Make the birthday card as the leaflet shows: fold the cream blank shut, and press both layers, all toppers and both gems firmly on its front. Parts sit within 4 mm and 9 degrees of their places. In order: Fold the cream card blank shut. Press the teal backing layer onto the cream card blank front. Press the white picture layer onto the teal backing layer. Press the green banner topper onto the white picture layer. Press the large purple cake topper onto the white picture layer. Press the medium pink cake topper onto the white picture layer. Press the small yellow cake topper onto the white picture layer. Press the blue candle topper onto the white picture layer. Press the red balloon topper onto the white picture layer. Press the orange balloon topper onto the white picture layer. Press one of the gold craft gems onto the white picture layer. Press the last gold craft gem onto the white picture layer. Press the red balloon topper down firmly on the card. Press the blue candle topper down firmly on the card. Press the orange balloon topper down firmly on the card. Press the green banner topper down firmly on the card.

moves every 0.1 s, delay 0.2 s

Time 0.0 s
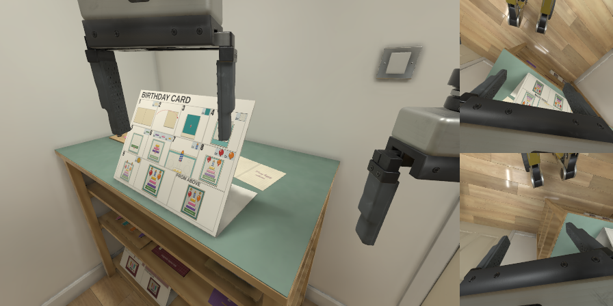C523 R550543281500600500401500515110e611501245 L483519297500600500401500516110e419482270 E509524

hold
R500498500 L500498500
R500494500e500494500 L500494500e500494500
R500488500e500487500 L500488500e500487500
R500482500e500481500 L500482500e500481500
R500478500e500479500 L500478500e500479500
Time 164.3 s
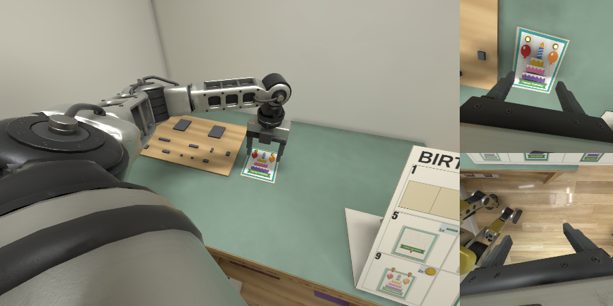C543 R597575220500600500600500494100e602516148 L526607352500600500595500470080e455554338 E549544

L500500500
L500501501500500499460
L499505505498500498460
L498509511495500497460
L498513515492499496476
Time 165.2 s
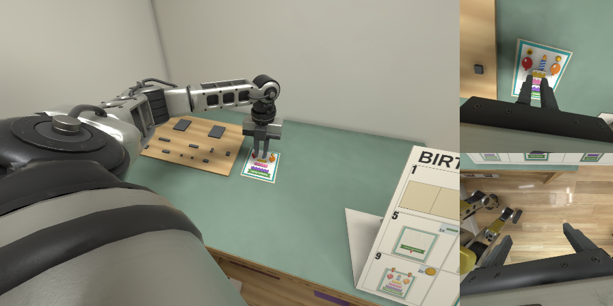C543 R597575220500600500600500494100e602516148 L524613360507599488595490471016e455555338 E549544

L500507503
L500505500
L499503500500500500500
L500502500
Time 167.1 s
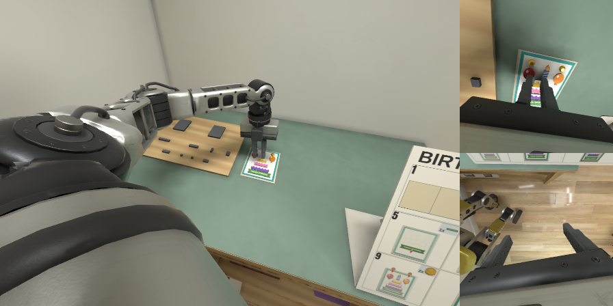C543 R597575220500600500600500494100e602516148 L524616362508599485595488471016e455556338 E549544

L516498500
L519502499
L517503499
L510505500
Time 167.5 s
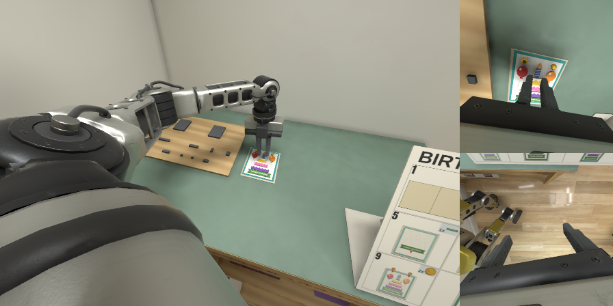C543 R597575220500600500600500494100e602516148 L530614362508599485595488471016e460557338 E549544

L504507500
L501506500
hold
L500501500
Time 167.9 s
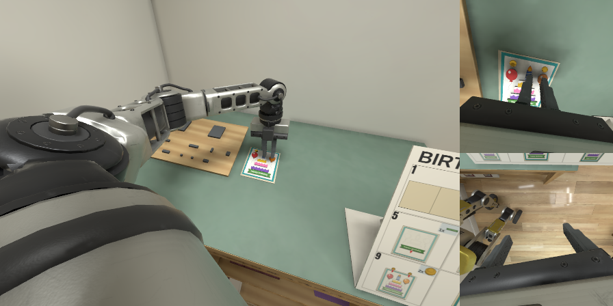C543 R597575220500600500600500494100e602516148 L532616362508599485595488471016e463558338 E549544

L500501500
hold
L500501500
L500502500
hold
L500502500
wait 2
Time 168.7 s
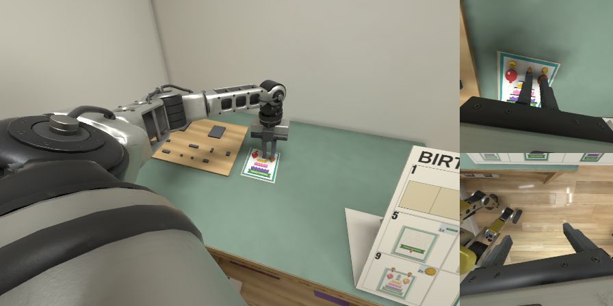C543 R597575220500600500600500494100e602516148 L532617362508599485595488472016e463558338 E549544

hold
L500501500
L500500500
L500498500
L500493500
L501489500
L506493496
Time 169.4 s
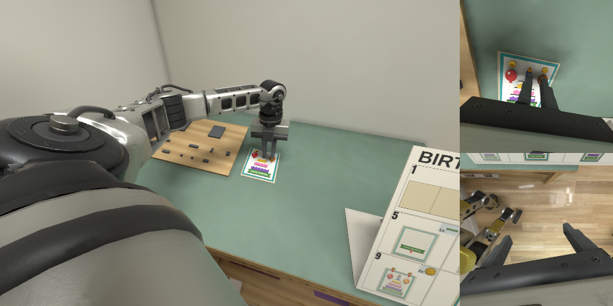C543 R597575220500600500600500494100e602516148 L532616361508599485595488471016e463558338 E549544

L512499491
L515502490
L514503491
L508505494
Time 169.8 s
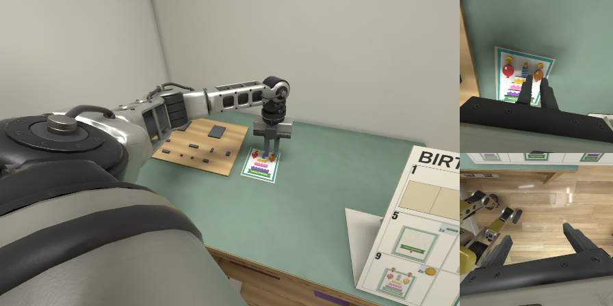C543 R597575220500600500600500494100e602516148 L536614359508599485595488471016e466558338 E549544

L503506497
L500505500
L500503500
L500502500
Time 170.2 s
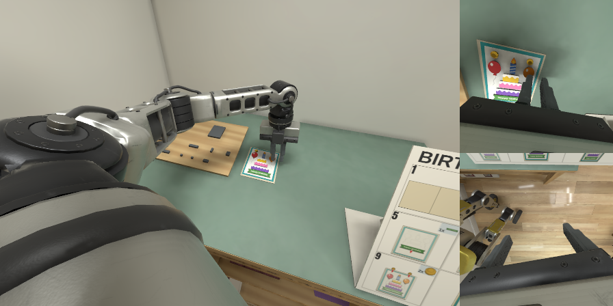C543 R597575220500600500600500494100e602516148 L538616357508599485595488471016e468559337 E549544

hold
L500501500
hold
L500502500
hold
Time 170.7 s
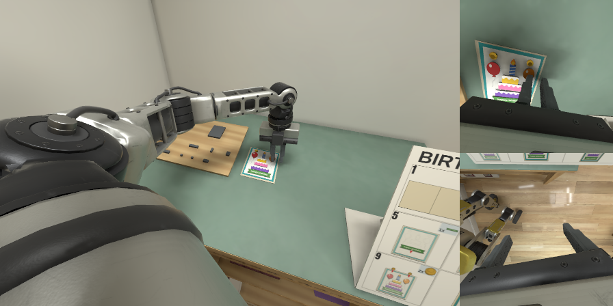C543 R597575220500600500600500494100e602516148 L539617357508599485595488471016e468559337 E549544

L500502500
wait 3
L500500500
hold
L500498500
L500493500
L499489499
L495492494
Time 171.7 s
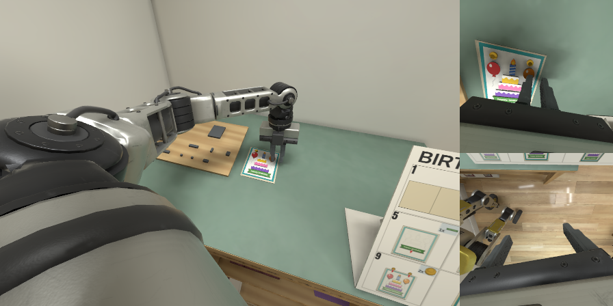C543 R597575220500600500600500494100e602516148 L538616357508599485595488471016e468559337 E549544

L490498488
L486501482
L483501480
L482501479
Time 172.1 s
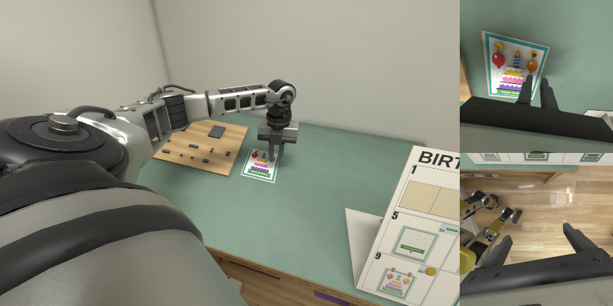C543 R597575220500600500600500494100e602516148 L534614351508599485595488472016e462558338 E549544

L483501479
L486502482
L488503486
L493505491
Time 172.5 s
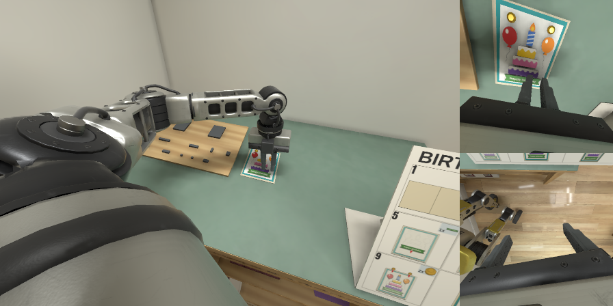C543 R597575220500600500600500494100e602516148 L528614344508599485595488472016e453557337 E549544

L497506496
L499505499
L500503500
hold
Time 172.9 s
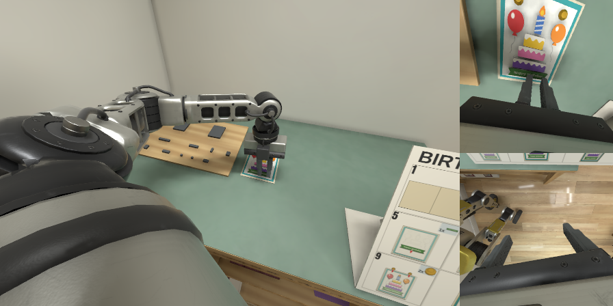C543 R597575220500600500600500494100e602516148 L526616342508599485595488472016e451558336 E549544

L500501500
L500501500
L500502500
hold
hold
L500502500
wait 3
L500501500
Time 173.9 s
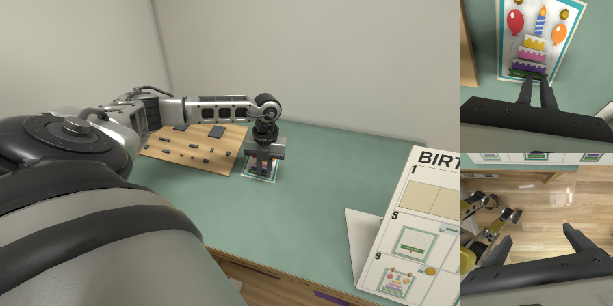C543 R597575220500600500600500494100e602516148 L526617342508599485595488471016e451558336 E549544

L500500500
L500498500
L500494500
L500490502501500500540
L502492510503500501540
L504497519506501503540
L505501526509501505516
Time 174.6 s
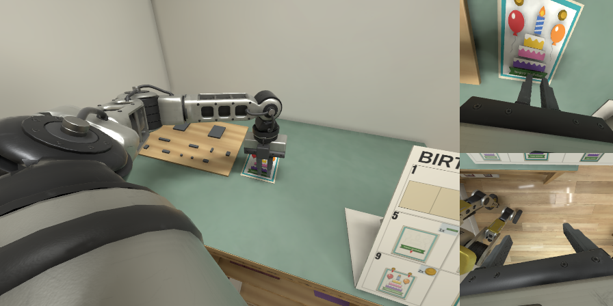C543 R597575220500600500600500494100e602516148 L526614343507599487595489471056e451557337 E549544

L505502528510500505500
L504506520507500504500
L502509510504500502500
L501509504
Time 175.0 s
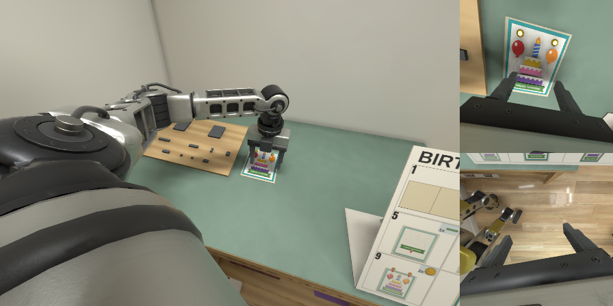C543 R597575220500600500600500494100e602516148 L528614353501600498595498470072e458557338 E549544

L500507501
L502504499
L504501499
hold
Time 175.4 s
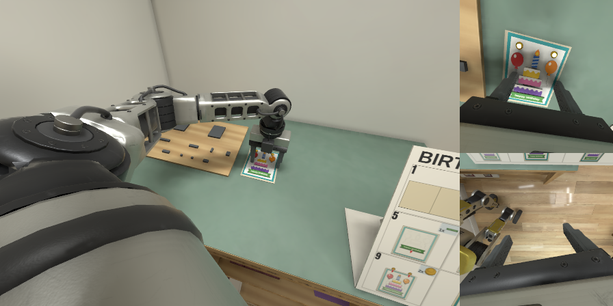C543 R597575220500600500600500494100e602516148 L528618354500600500595500470072e459558337 E549544

hold
hold
L498500500
L496500501500501500485
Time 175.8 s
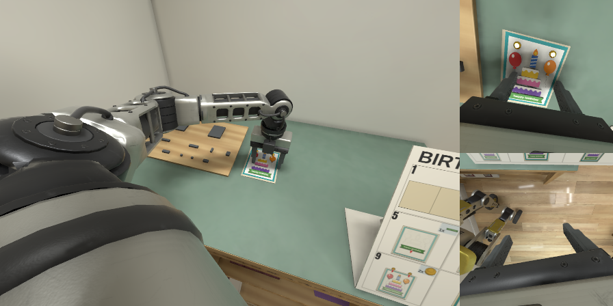C543 R597575220500600500600500494100e602516148 L529618354500600500595500470072e459558337 E549544

L496500501
L498500500
hold
L500499500
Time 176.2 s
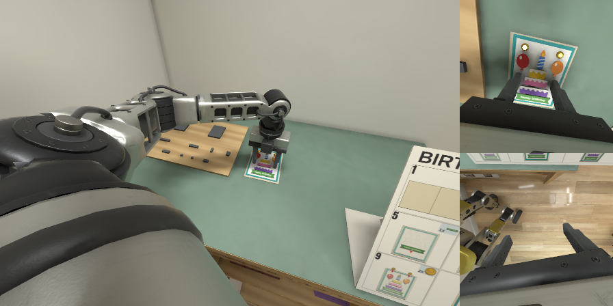C543 R597575220500600500600500494100e602516148 L528618354500600500595500469057e458558337 E549544

L500493500
L499485500500500500523
L496479498500499500500
L494478496
L493482495
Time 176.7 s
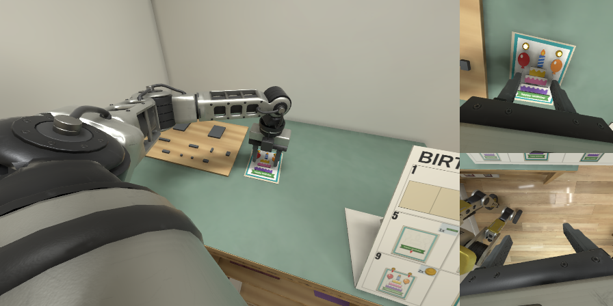C543 R597575220500600500600500494100e602516148 L527612354500600500595500470080e457556338 E549544

L495488497
L498493498
hold
L500500500
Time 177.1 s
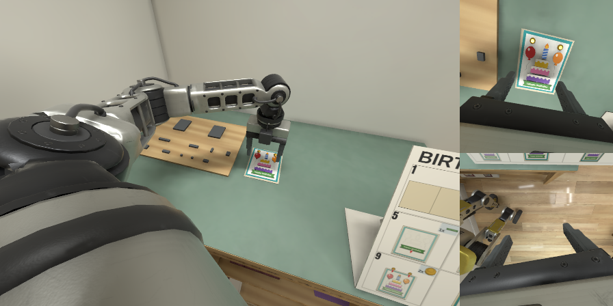C543 R597575220500600500600500494100e602516148 L525607353500600500595500470080e454554338 E549544

hold
L501500499500501500484
L505496493498505497500
L511491485496510494500
L518487475493516490500
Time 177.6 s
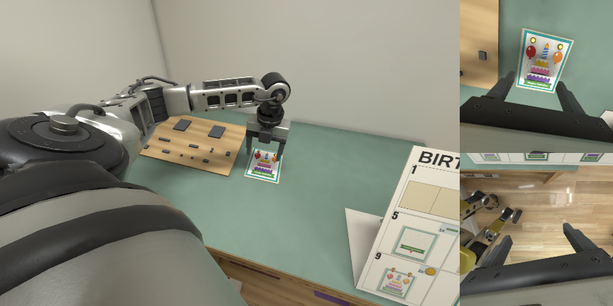C543 R597575220500600500600500494100e602516148 L526606352500600500595499469064e454554338 E549544

L523483467491521486500
L526480463491524483500
L527478461492525481500
L528477460494525479500
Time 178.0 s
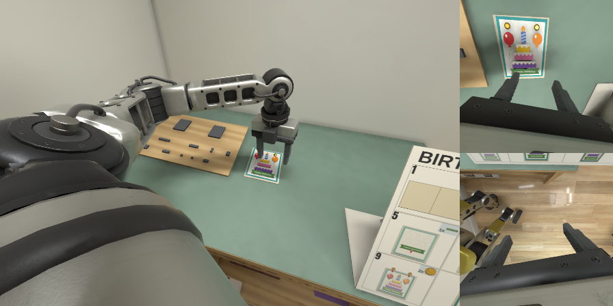C543 R597575220500600500600500494100e602516148 L534600341516598487582480447064e454554338 E549544

L529477460495525478500
L528477461496524477500
L528477461497523476500
L528476461499522475500e507507498
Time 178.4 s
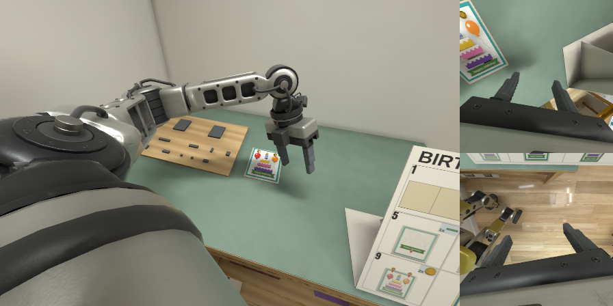C543 R597575220500600500600500494100e602516148 L546590324537588470547454424064e455557337 E549544

L528476461500520474500
L527476462501519473500
L526478462502517474500
L528489464502512480500
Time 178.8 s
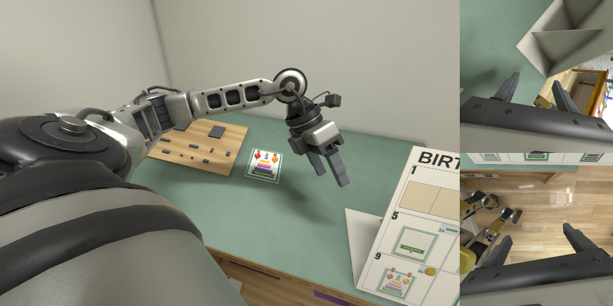C543 R597576220500600500600500494100e602516148 L558580307555570455502445417064e459561336 E549544

L530503468501507487500
L527514474500503493500
L522517480
L516514486500500500500
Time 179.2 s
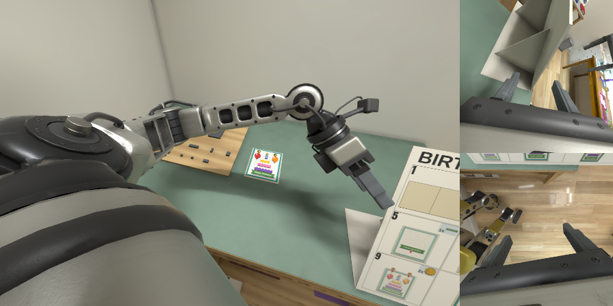C543 R597576220500600500600500494100e602516148 L571579292563556446474450417064e468569333 E549544

L511510491500500501460
L506505496500500500460
L502502499500500500460
L499500500500500500465
